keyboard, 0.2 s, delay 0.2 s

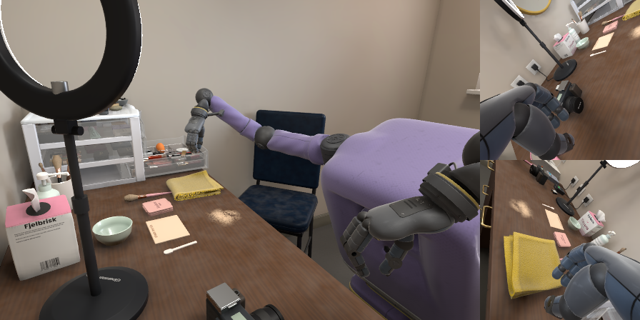R -163 293 1070, -4 100 4, -34 2 -94, 26, tips 17 20 106, 26 61 106, 7 61 106. L 190 261 343, -9 100 1, 100 9 -4, 19, tips 17 -23 105, 26 -58 106, 7 -58 106. Camera 420, 0 30 95, 100 -1 0

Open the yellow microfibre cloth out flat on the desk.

R> d13 f8 s25 q8 l1
